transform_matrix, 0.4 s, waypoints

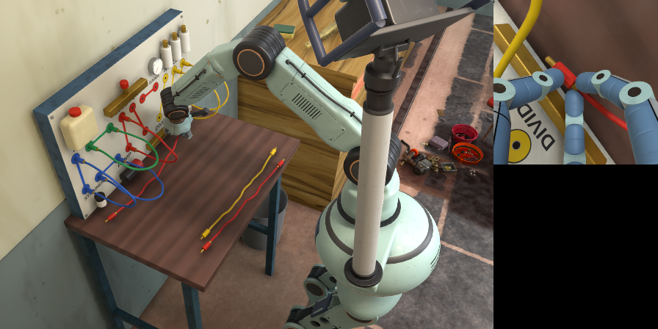R 624 -92 900, 29 -42 -86, -20 85 -49, 11, tips 0 -21 146, 10 3 145, -9 4 145. Base. Camera -132 911 1948, 32 -64 -70, -89 -45 1
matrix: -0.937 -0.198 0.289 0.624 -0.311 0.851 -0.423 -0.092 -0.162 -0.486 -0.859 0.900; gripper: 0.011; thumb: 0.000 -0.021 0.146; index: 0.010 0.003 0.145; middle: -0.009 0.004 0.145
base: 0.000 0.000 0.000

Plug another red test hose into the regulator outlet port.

matrix: -0.716 -0.386 0.582 0.619 -0.509 0.859 -0.056 -0.050 -0.478 -0.336 -0.811 0.944; gripper: 0.000; index: 0.005 0.002 0.143; middle: -0.005 0.003 0.144
